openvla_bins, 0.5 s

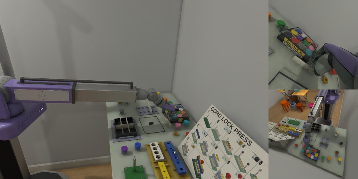R 231 181 1207, 10 89 45, 97 -19 15, 7, tips 15 38 121, 24 61 123, 6 59 122, -8 31 78, -18 32 70. Base. Camera 1539, 1 -90 -43

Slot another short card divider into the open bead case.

128 135 132 128 128 128 18 127 123 130 129 128 128 128 130 129 128 128 129 128 128 130 128 128 128
